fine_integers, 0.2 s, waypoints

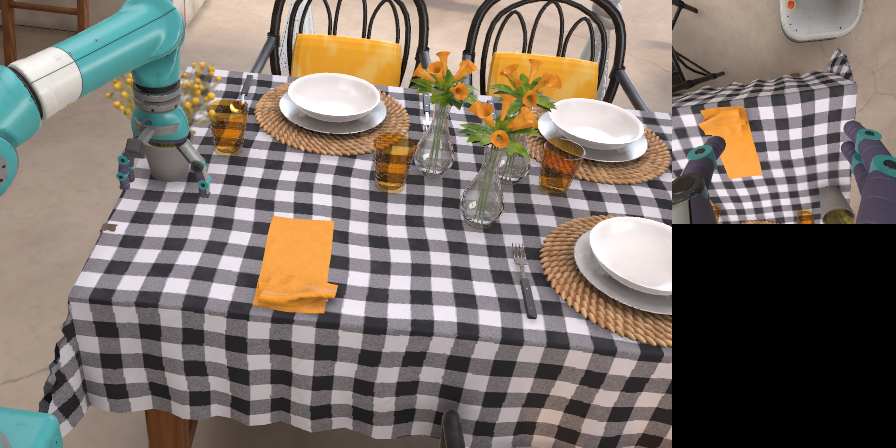R 357 -214 1022, 1 -1 -100, 4 100 -1, 96, tips 0 -56 123, 10 54 124, -10 54 124. Camera -504 -508 1628, 80 5 -59, 12 -99 7
35681,-21432,102239,635,31276,-114,9590,0,-5586,12285,967,5443,12383,-967,5444,12383

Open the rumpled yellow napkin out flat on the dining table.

37787,-23376,101636,2372,30712,-378,8027,0,-4786,12185,967,4443,12283,-967,4443,12283
